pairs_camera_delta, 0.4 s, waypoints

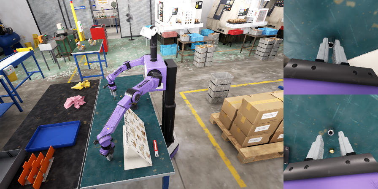R -313 4 1677, 6 83 56, -68 -37 63, 40. L -227 449 1069, 6 83 55, 52 -50 69, 16. Base. Camera 982, -6 -83 -55

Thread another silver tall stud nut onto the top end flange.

R: position x=+0 y=+0 z=+0 | L: position x=-4 y=-27 z=-2 rotation rx=+0.1 ry=+0.9 rz=+0.5 grip=-16 | base forward=+0 left=+0 turn_left=+0.0
